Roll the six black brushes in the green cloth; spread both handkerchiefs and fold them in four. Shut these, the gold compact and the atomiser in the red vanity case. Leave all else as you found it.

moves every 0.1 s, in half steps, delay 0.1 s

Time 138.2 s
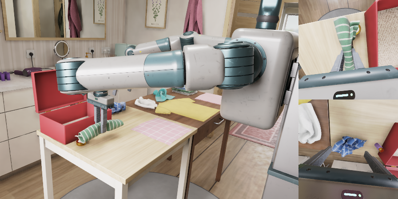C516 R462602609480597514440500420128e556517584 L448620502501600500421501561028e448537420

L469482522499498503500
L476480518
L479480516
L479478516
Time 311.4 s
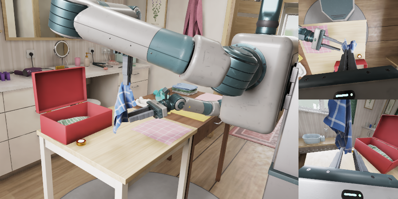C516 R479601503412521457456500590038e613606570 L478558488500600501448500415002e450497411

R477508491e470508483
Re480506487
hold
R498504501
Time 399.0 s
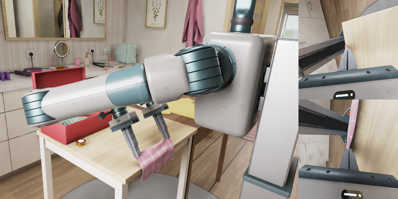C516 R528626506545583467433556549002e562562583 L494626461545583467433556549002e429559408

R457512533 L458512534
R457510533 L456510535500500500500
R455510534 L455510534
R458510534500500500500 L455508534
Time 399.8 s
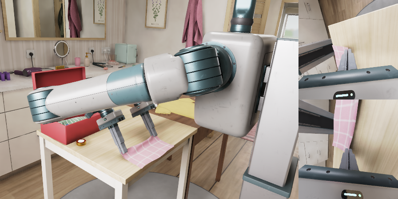C516 R513629516546582466434558548002e555561580 L480629472546582467434557549002e430559414

R462506529 L462506529
R463506528 L463504528
R465506527 L465504527
R465506527 L465504527
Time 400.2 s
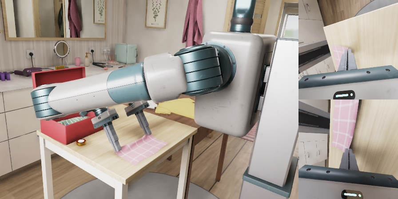C516 R506630522547582466434558548002e551561578 L473630477546582466434557549002e431558418

R467504526 L467504526
R472504523 L472504523
R478504517 L479504519
R488504510 L489502512
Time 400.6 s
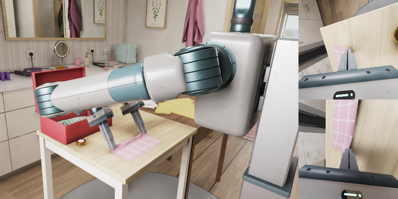C516 R500630526547582466434558548002e548560576 L467631481546582467434557549002e432557422

L494502506
hold
hold
hold
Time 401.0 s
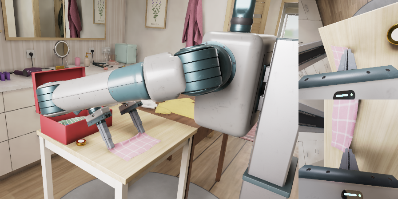C516 R498631527547582466434558548002e546560576 L465631483546582467434557549002e432557423

R506496498500500500514 L508496497500500500514
R511494495 L510494494
R509496496 L510494494
hold
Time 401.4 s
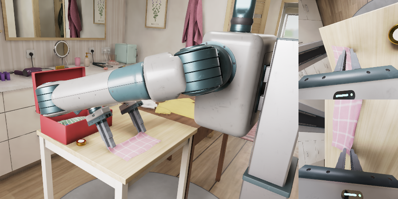C516 R499630527547582466434558548016e547560576 L466630482546582467434557549016e432557423

hold
R502500499
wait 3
R498498504501500502500 L498498504
R491494508503500505500 L492494510500500504500
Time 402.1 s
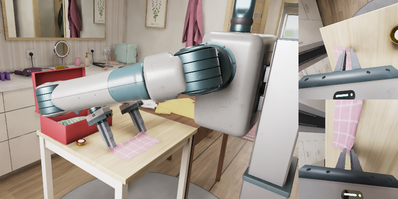C516 R499630526547582466434558548016e547559576 L466630482546582467434557549016e432557422

R483488514505500508500 L484488515503500508500
R479484519506502510500 L480484517505500511500
R477480520510504512500 L482480516507498515500
R479478516513510513505 L487478513508492516505
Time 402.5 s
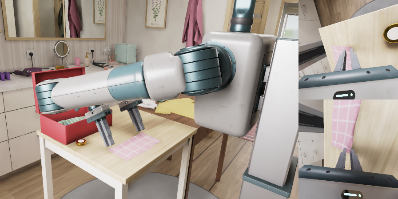C516 R496627529543585468432553551016e547558577 L463628484543585468432553550016e431555423

R487478509519518514500 L497476507510484522500e483464478
R492476505521526515503e517464522 L507474500508474528508
R498476501523530514500 L515472493509470532500
R502476499525532513504 L520474490509466532504
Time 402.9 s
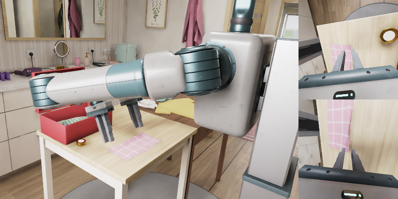C516 R494623530533591474434542563024e549553580 L462624485534591476421541545024e429550420

R502480496526532514500 L523476488509466532500
R501484494525534513500 L525480487508466531500
R501488494523538509500 L525484487506462525500
R501492494517542504504 L527488487504458517504
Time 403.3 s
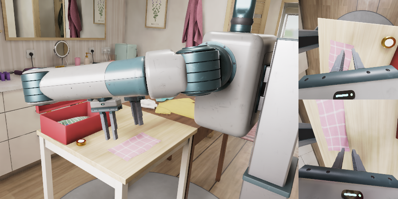C516 R493620530522596483445527579028e552549583 L466620483519597486407523530028e426546414

R503496493511544502500 L527494487503454512500
R503498493510546501500 L530496488504454509500
R504498495510546501500 L532500487503454508500
R503498493510546501504 L534500486503454508504
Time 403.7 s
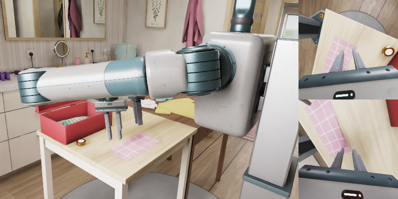C516 R493619529517597485467520592032e554548584 L470618481514599493401514505032e426545410

R503500493510546501500 L535502485503452508500
R503500493508546502500 L534502486502452511500e498498494
R503502493510546501500 L534502486502454511500
R503502493510546501504 L534502486501454509504
